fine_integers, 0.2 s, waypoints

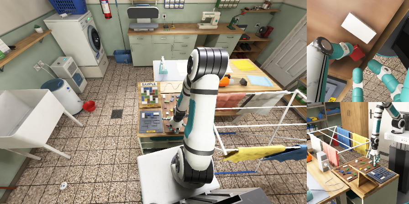R 371 -95 42, 0 0 -100, -78 63 0, 34, tips 0 -25 146, 112 -36 129, 14 21 146, -15 21 147, -113 -37 129. Base. Camera 16 168 885, 61 -15 -78, -24 -97 0
37109,-9498,4153,13585,-28303,-9,3449,0,-2517,14638,11240,-3623,12933,1445,2053,14623,-1502,2056,14660,-11280,-3683,12917,0,0,0

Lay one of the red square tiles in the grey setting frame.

37114,-9446,3431,13803,-28182,-15,2506,0,-1960,14638,11248,-3674,12912,1145,1603,14623,-1098,1551,14659,-11272,-3686,12926,-22,4,0
